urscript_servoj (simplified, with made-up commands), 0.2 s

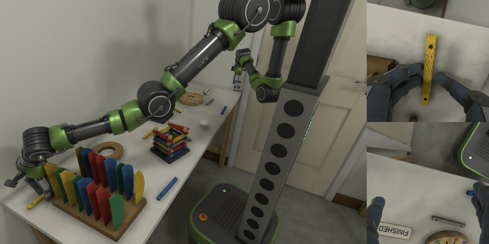R joints 37 -12 129 -13 -79 -161, 345 -449 903, 0 0 -100, -54 84 0, 126, tips 0 -75 145, 12 75 147, -12 74 147. L joints 60 41 40 32 -54 125, 449 768 800, 0 0 -100, 95 31 0, 20, tips 0 19 146, 12 -18 147, -12 -18 147. Torso joints 635. Base. Camera -204 877 1381, 52 -70 -50, -78 -62 5
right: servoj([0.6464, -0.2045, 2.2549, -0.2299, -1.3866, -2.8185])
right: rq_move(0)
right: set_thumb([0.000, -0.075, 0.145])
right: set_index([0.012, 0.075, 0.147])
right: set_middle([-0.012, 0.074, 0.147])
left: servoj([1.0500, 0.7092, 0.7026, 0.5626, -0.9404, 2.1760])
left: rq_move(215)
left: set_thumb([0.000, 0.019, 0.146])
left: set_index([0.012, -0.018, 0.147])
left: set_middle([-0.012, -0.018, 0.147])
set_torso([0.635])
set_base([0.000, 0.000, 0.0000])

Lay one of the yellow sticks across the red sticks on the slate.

right: rq_move(1)
right: set_index([0.012, 0.074, 0.147])
right: set_middle([-0.012, 0.073, 0.147])
left: servoj([1.0496, 0.7121, 0.6876, 0.5681, -0.9282, 2.1669])
left: rq_move(234)
left: set_thumb([0.000, 0.014, 0.146])
left: set_index([0.012, -0.012, 0.147])
left: set_middle([-0.012, -0.012, 0.147])
set_base([0.000, 0.000, -0.0001])
